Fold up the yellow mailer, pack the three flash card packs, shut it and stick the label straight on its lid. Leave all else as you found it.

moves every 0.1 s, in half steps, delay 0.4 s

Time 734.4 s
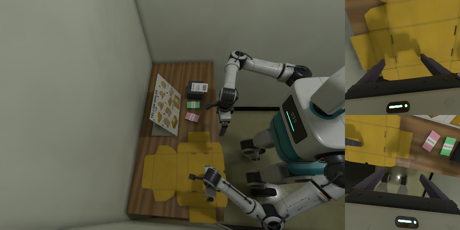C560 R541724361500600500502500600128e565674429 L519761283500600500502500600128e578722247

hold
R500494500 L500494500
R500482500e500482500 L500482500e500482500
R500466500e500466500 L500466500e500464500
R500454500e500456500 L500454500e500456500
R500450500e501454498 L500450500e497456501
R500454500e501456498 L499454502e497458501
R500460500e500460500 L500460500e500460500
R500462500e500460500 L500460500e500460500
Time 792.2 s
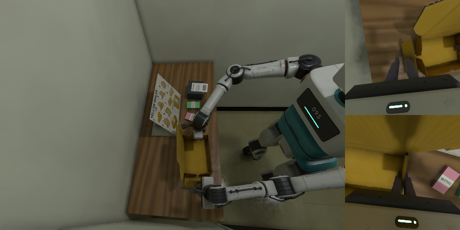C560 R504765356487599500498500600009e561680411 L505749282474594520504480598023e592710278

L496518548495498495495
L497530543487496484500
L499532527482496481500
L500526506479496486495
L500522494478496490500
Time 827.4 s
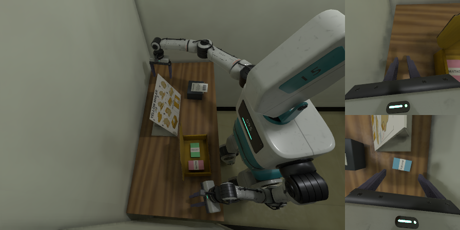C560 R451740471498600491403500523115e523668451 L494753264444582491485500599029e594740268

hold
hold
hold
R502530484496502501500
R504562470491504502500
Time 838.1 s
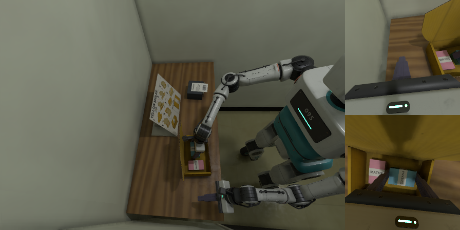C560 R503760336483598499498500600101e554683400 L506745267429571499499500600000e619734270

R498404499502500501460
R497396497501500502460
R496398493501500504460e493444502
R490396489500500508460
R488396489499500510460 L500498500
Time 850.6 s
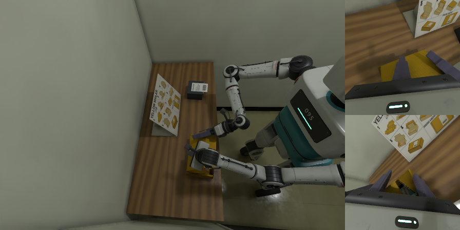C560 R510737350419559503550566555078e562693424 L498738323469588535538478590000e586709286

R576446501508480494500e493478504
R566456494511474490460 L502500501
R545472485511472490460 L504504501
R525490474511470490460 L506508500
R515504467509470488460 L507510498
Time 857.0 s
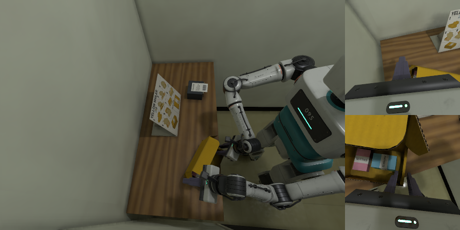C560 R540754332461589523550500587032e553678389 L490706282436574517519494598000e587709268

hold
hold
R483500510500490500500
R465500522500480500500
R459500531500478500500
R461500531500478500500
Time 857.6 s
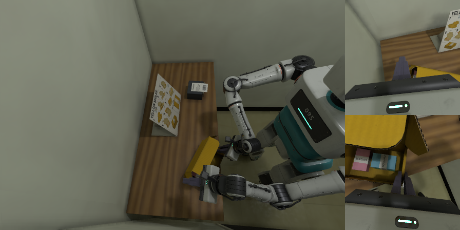C560 R540754333461589522549500587009e553678390 L490706282435574517519494598000e587709268

R461500529502478501500
R462500527502478501500
R459500529500478500500e501480544
R461500531500480500500
R461500529502480501500
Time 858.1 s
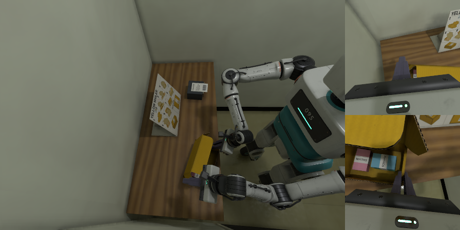C560 R529754340456589513528500596009e552675403 L490706282435574517519494598000e587709268

R461500529502478501500
R461500529500478500500
R461500529500480500500
R462500527502480501500
R464500526502480501521
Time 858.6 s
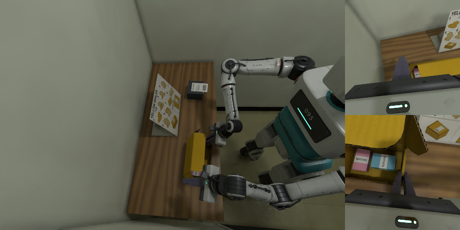C560 R519754347455589504509500600009e554670416 L490706282435574517519494598000e586709268

R477500517500488500500
hold
R500500500
hold
hold
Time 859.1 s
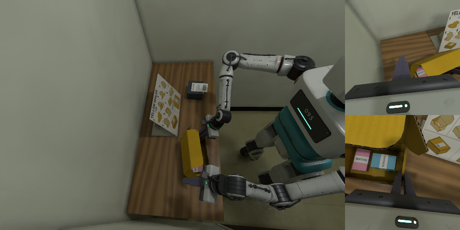C560 R510754354455589495490501600010e557669426 L490706282435574517519494598000e586709268

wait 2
R504494501
R522460504e503476511
R535428509499502502540e507458522
R526436519492510506540
R513464530483520508540 L501504496499498502540
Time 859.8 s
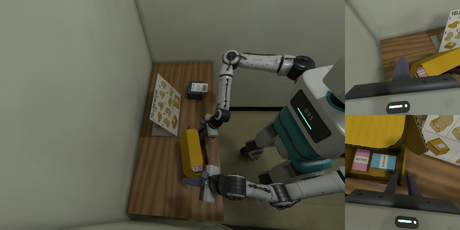C560 R510754354455589496491500600030e557669426 L490706282436574517519494598000e586709268

R501478537479526511540 L503526474499490510540
R498484539478526513540 L505552450497482518540
R498484539478526513527 L507564440495480519540
R498484541478528513500 L506564446495480519540
R492484539478528515500 L502570469496484515524
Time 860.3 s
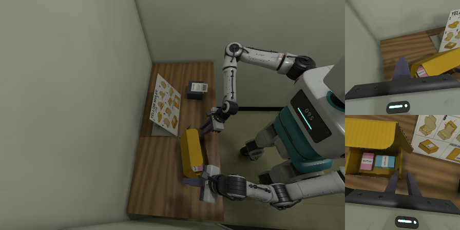C560 R515741359450586493501509600040e562664437 L490707281434573516518494598000e589712267

R485484535478526515500 L497576495497490512500
R476482529478526513500e521508522 L493580513498492508500
R467480523478528513500e512506511 L493578519498494506500
R463478517478528513500e506504508 L496548515499496504500
R461480517478526513500 L498516506
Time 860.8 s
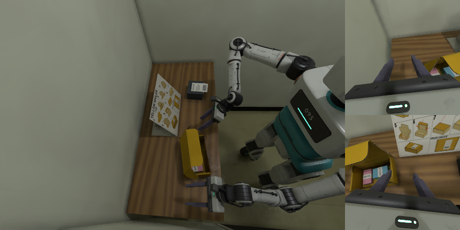C560 R514736370437577490524531592077e571668450 L491725269422562502502499600063e607728267

R459480516478526515500
R455480515479526515500
R448480509482524512500
R440484499485518509500
R429492480490510506500e470504463
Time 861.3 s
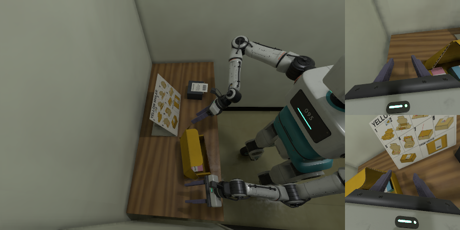C560 R503730376424565493541556572077e573670452 L490738272419559498498500600063e612731271

R422498457e457500443
R439500431e451502427
R464498416e454506422
R486498443
hold
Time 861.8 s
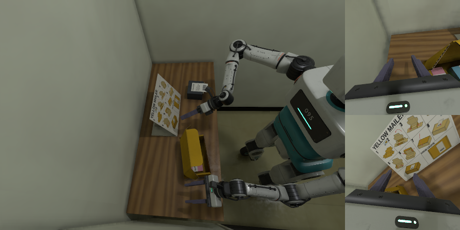C560 R487727374419559497546566559077e566672443 L490738272419559498498500600063e612731271

R500500500
hold
hold
hold
hold
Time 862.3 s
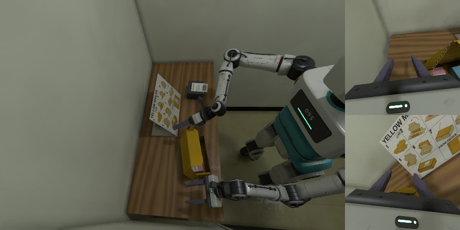C560 R480727361419559497546566559077e560673433 L490738272419559498498500600063e612731271

L501498498
hold
hold
hold
R501500488 L500500516
R505498474 L504498532
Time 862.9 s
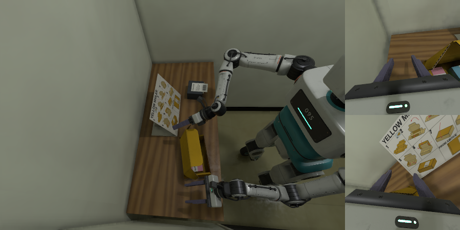C560 R480727361419559497546566559077e560673433 L490737272419559498498500600063e612731270

R514498471 L511498536
R522500471 L516500535
R523500469 L516500535
R517500467500498500500e491498479 L511500536
R512500468 L506500533
R511500472 L503500528
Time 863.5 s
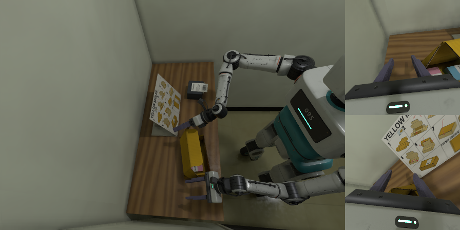C560 R482727356419559497546566559078e558674429 L492737278419559498498500600063e613732274

R517504484 L507506520
R524510496 L513514512
R529514501 L517522505
R531516502 L516524502
R532520502e502506501 L516526500500498500500
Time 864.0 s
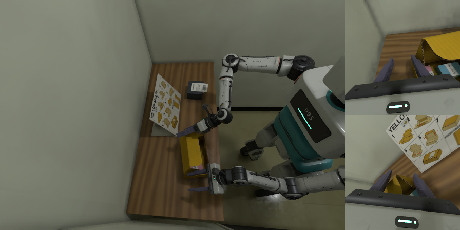C560 R487727348419559496545566559078e556675424 L494737286419559498498500600063e615733279

R534522503 L516524494500498500460
R531520502 L513520472500500500460
R526520503 L508512453501500496460
R518516503 L487486462506502483460
R512514503 L465458491511504472470
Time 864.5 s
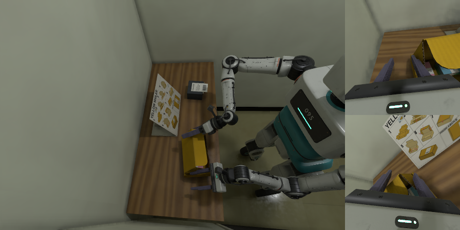C560 R495731349419558496545566560078e557677425 L498743287419559498497500600063e621736279

R510512503 L457450516512504468500
R507510504 L462456534512506468500
R503506503 L471474565509512471500
R501506504 L478492593508518475500
R501506504 L483502607508518477500
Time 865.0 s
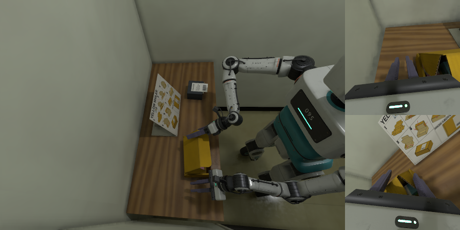C560 R500734349419559496545567559078e558680426 L495740281428570503499494600009e606728275

R501506504 L483504607508518477500
R501504502 L483504605510520478500
R501504502 L485502599509518480500
L490500562505510489500
hold
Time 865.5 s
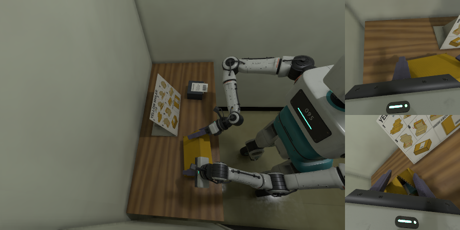C560 R501735349419559496545567559078e558680426 L488736303450585518509484598000e587710284

L500502500502500501500
L498500499
hold
hold
L521504506500508500500
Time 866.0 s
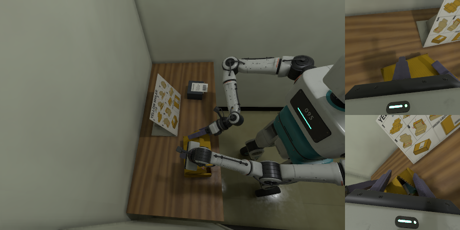C560 R501736350419559496546567559078e558680426 L485736319463589527517478596000e581700289

L540510512500514500500
L535514509500512500500
L522512504
L514512502
L510512501
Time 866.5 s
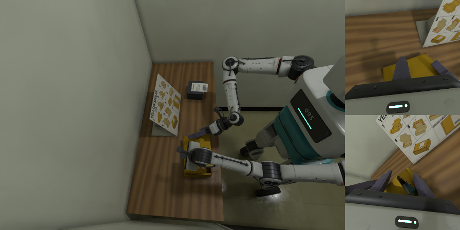C560 R501736350419559496546567559078e558680426 L488736320464589529521478595000e583704289

L506512500
L506512500
L506510500
L508514500
hold
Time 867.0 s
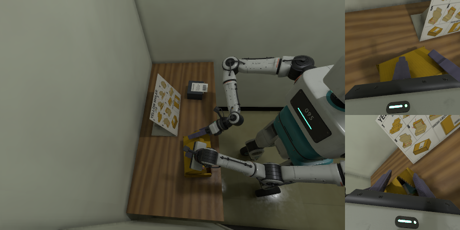C560 R501736350419559496546566559078e558680426 L493739321465589530525478594000e586708289

hold
hold
R494490509
R494478517
R522458518e503474521
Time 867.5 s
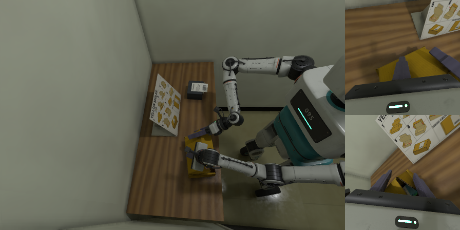C560 R501736350419559496546566559077e558680426 L494741321464588530525478594000e587710289

R554442514502498501500e502468517
R570438510509492498500e502468515
R570440502517484498460e498462508
R566452494521478497460
R559466488524474494460
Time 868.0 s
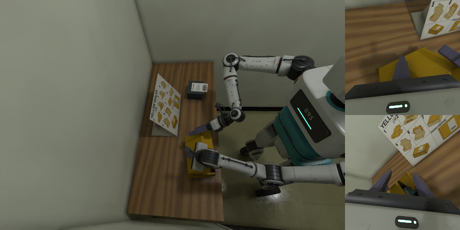C560 R506727353419559496545566560077e559675430 L494741321464588530525478594000e587710289

R548482483525474490500
R540496479526474488460
R537504477524474488460
R535508478524474486463
R533508477524474486500e491474477
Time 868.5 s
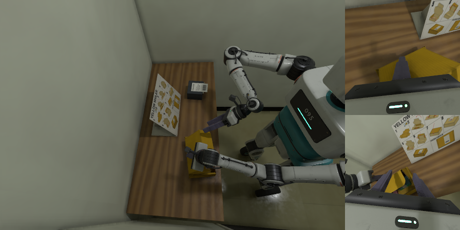C560 R523716352423564491533551580052e558667431 L495741321465589530524478594000e587710289

R533512477524474488500
R533520476523474490500
R530534471521476491500
R525558461520476495500
R520582454519476499500e485530438 Le500502500
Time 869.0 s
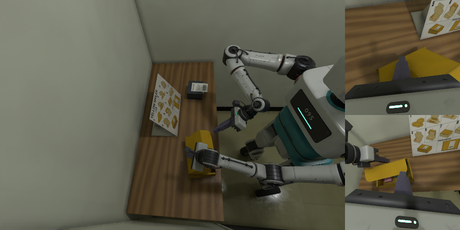C560 R533718345434575489515527595000e556661424 L494742321465589530524478594000e587710289

R514592452514478502500e490536435
R508594454511480505500
R493594463504486509500
R481592470496492514500
R475580477495496513500e508550477
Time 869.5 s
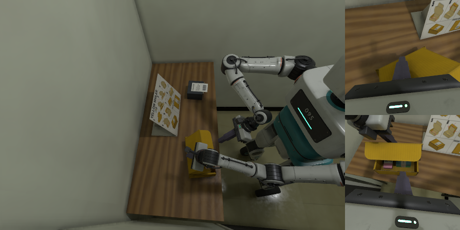C560 R539736334439579490494508599000e552667409 L494742321465589530524478594000e587710289

R473564483495498511500e506534483
R474540489
R476522498
R484510500
hold
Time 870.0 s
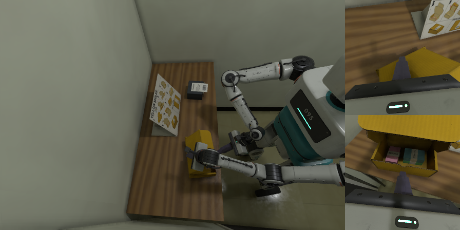C560 R534759327432572485486507599000e553681400 L495742321465589530524478594000e587710289

hold
hold
Le500500492
L506500500500496500500
L511498499500494500500e505508489
L515500500501494498500e505508487
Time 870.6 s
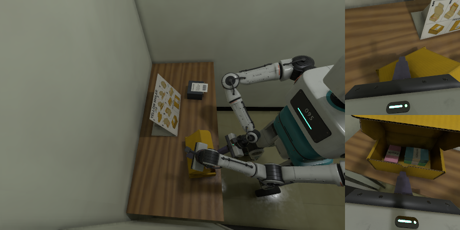C560 R532762326432572485485507599000e554682400 L494742321464589530524478594000e587710289

L515504500e504508491
L516506500499498496500e505508495
L516506502
L515510500
L515510500
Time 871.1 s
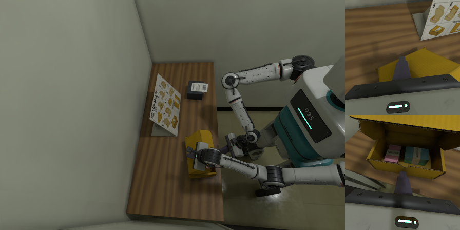C560 R532762326432572485485507599000e554682400 L496741321462588528520478595000e588712286

L515512500
L513512499
hold
hold
hold
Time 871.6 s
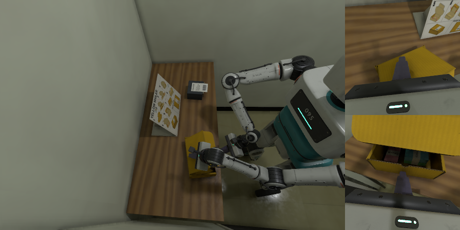C560 R532762326432572485485507599000e554682400 L498741321462588528520478596000e590714286

L506510500
L506512500
hold
R497494503498502501500
R519476513489502495500
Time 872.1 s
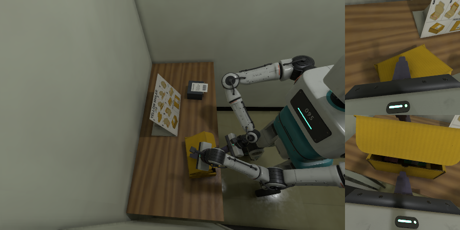C560 R532762326432572485485507599000e554682400 L499741321462588528520478596000e590715285

R543454524480504489500
R547438527477506486500e501472566
R537430526477506486500e504464571
R523426524477506484500e510458575
R511426521477506484500e516460574
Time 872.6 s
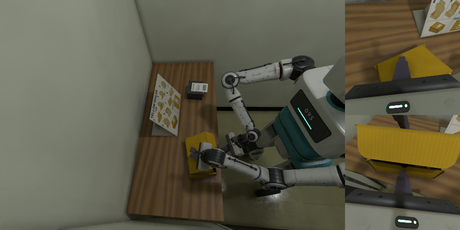C560 R535759328434573481486513598000e554681407 L500743321463589528520478596000e591715285

R494440515481504487500e519466563
R477458509486502490500e518474550
R466468506487502493500e518480544
R464474505487504493500e517484539
R476484504e509486521
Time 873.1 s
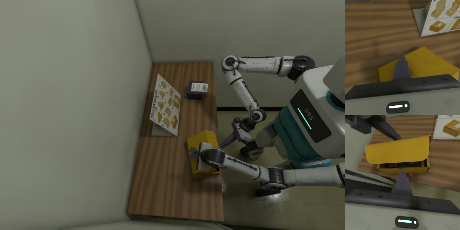C560 R542739334444576468495536593000e557670427 L500743321463589528520478596000e591715285

Re502494507
hold
hold
R514498502
R528490503
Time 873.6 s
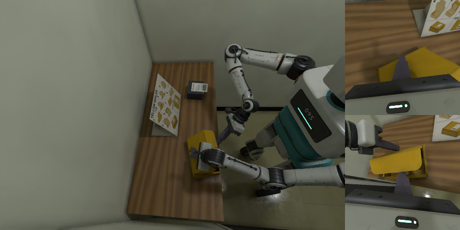C560 R535732336448576462500544590000e560666434 L500742321463588528520478596000e590715285

R524472502500496500500
R510456501500492500500
R494454498500492500500
R481460495500494500500e505466512
R462476494
